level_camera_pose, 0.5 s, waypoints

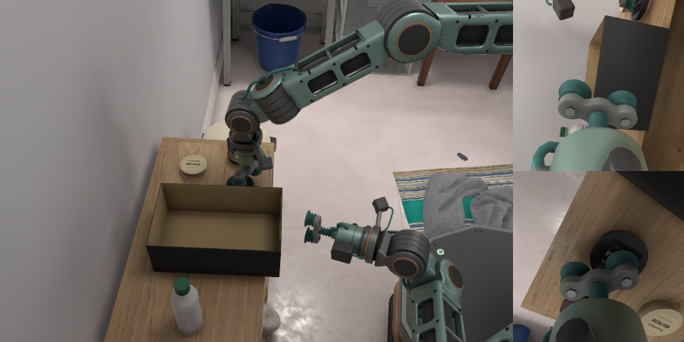R -22 843 734, 1 100 0, -74 0 -68, 40. L 96 776 547, -92 9 38, 6 99 -10, 40. Camera 1419, 0 75 66, 100 0 0
R495711433501600500426500432040 L524694387408509538506599490040

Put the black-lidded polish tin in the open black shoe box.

L521705392400498509498600500040
